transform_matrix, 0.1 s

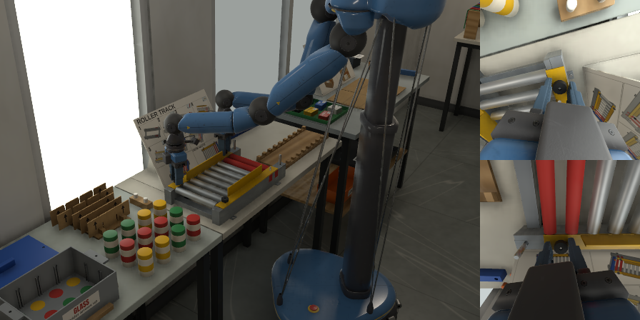R 461 -122 83, 0 0 -100, 45 89 0, 32. L 636 114 82, 0 0 -100, 48 -88 0, 32. Base. Camera 454 1848 1081, -3 -88 -47, -100 2 2
right matrix: -0.894 0.448 0.001 0.461 0.448 0.894 -0.002 -0.122 -0.002 -0.001 -1.000 0.083; gripper: 0.032
left matrix: 0.880 0.476 0.001 0.636 0.476 -0.880 0.003 0.114 0.002 -0.003 -1.000 0.082; gripper: 0.032
base: 0.000 0.000 0.000

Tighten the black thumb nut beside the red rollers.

right matrix: -0.997 0.080 0.002 0.461 0.080 0.997 -0.001 -0.122 -0.002 -0.001 -1.000 0.082; gripper: 0.013
left matrix: 0.538 0.843 0.001 0.637 0.843 -0.538 -0.001 0.115 -0.001 0.001 -1.000 0.082
